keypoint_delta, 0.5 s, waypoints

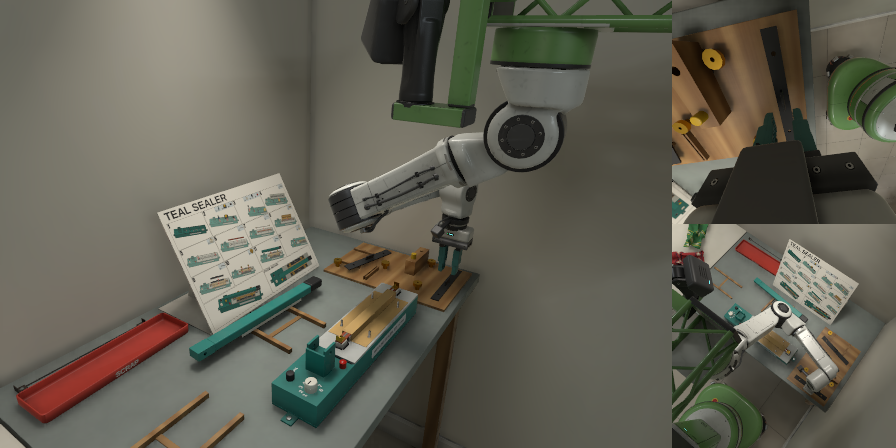R 326 550 1073, 0 100 0, 85 0 -53, 26. Base. Camera 617, 1 37 93, 100 -3 0

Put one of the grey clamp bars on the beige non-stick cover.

R506537509509501495492501505 B500500500
